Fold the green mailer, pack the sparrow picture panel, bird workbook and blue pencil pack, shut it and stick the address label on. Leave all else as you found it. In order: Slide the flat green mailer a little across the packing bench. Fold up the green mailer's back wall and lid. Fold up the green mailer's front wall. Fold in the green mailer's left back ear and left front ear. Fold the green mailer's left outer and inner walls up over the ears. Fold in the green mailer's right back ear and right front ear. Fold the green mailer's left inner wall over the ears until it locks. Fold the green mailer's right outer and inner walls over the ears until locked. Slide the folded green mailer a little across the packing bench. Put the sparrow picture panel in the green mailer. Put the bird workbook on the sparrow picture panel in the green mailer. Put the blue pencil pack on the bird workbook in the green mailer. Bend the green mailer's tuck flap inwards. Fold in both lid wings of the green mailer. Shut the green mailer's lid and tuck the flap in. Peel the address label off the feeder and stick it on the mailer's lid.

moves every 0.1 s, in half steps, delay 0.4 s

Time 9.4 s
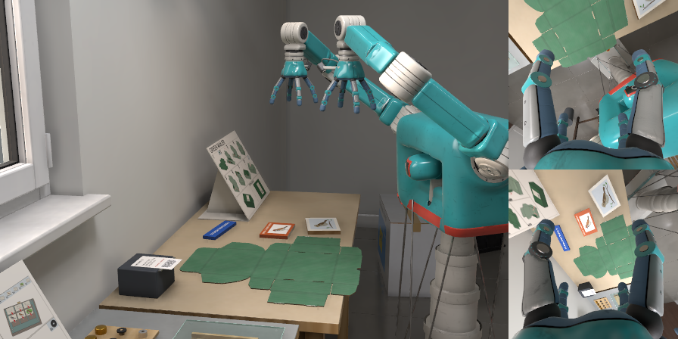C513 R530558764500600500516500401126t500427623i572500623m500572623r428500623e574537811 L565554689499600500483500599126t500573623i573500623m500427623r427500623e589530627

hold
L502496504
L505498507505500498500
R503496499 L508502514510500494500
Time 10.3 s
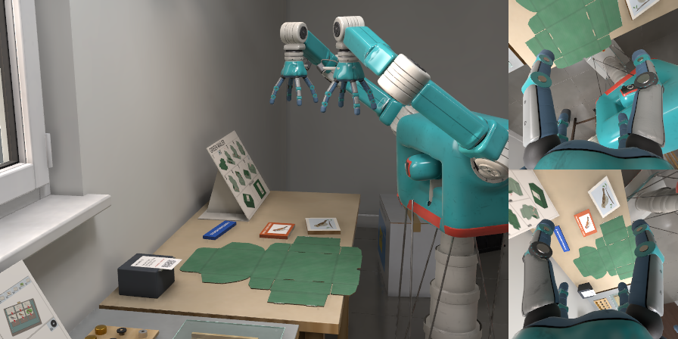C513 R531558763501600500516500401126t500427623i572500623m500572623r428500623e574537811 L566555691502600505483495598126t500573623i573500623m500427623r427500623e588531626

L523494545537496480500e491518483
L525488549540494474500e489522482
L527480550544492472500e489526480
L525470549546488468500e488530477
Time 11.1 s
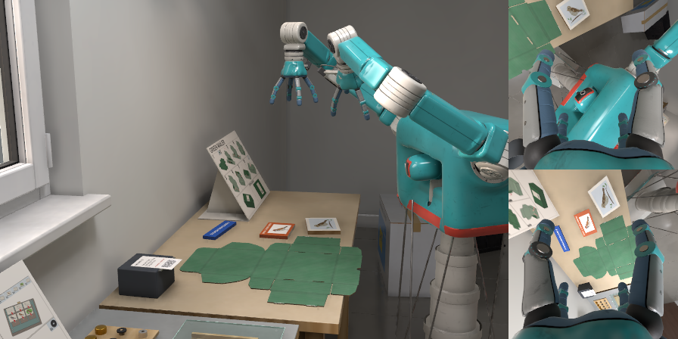C513 R531558764501600500516500401126t500427623i572500623m500572623r428500623e574537811 L575553710528580553470455584126t500573623i573500623m500427623r427500623e585538620

L486426520549474445500e491538472
L471426511547472442500e491544472
L453428498544468438500e493542471
L437434485543466432500e497540469
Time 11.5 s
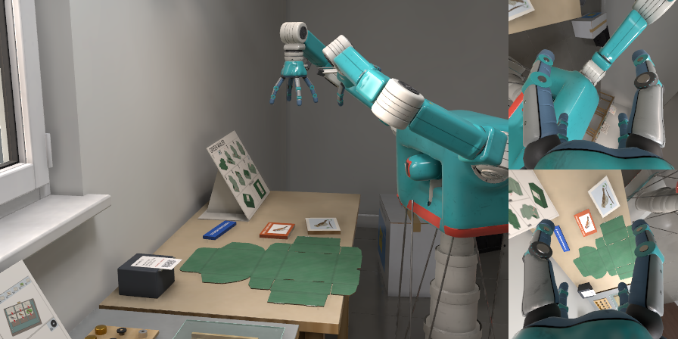C513 R530557763501600500516500401126t500427623i572500623m500572623r428500623e574537811 L578540720539544581442443559126t500573623i573500623m500427623r427500623e583544615

L423446474540464429500e499540469
L410464465538464425500e499546469
L401484455535462423500e502544469
L394508447528462422500
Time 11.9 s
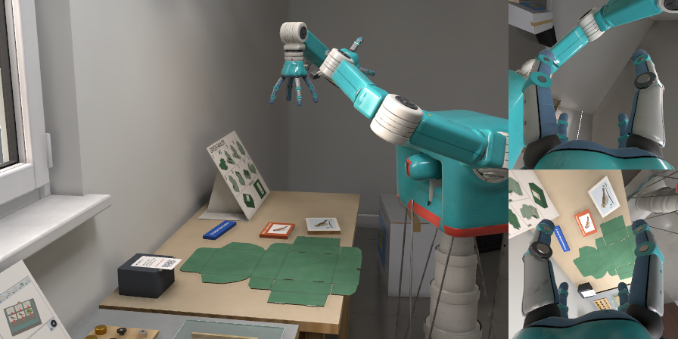C513 R530558764501600500516500401126t500427623i572500623m500572623r428500623e574537811 L569523721528496596410464524126t500573623i573500623m500427623r427500623e581553609

L395534443523464419500
L399556438521464418500
L408580436516464419500e505544475
L422602435510464418500e508542474
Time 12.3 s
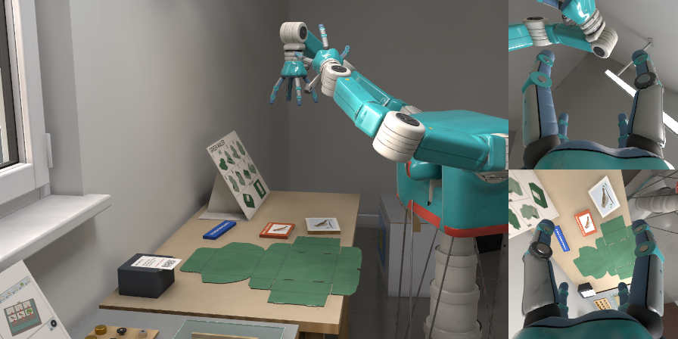C513 R530557763501600500516500401126t500427623i572500623m500572623r428500623e574537811 L547517713488465593402519494126t500573623i573500623m500427623r427500623e581561602

Re501502503 L436618434502464419500e512534475
L447630431493464423500e515518474
L461634423483464428500e517504475
L477644418475464431500e516504477
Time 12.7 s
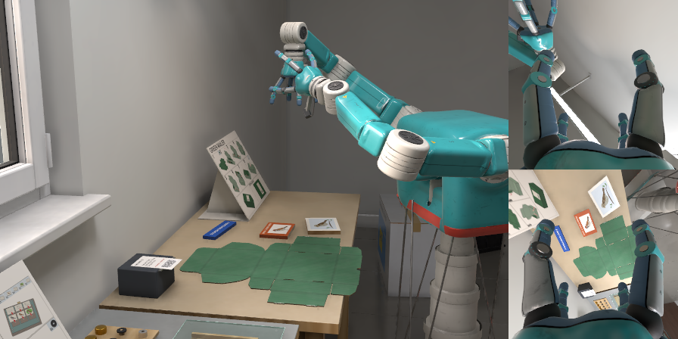C513 R530557763500600500516500401126t500427623i572500623m500572623r428500623e574537811 L524532699444476579436574478126t500573623i573500623m500427623r427500623e582571596

L496636415472468431500e517492478
Re502500501 L518626416473472434500e516492479
L537614415471476438500e516492479
L550602420473480439500e515494481
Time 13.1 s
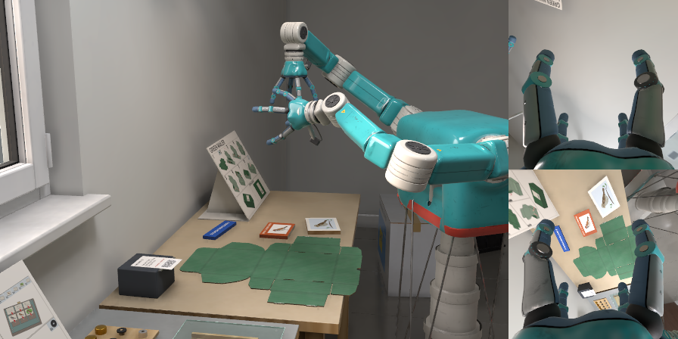C513 R531557764500600500516500401126t500427623i572500623m500572623r428500623e574537811 L512563682423521560495592461126t500573623i573500623m500427623r427500623e585576590

L559582425475482442500e513492485
L567572430475486447500
L568558437478490450500
L567544443480492454500
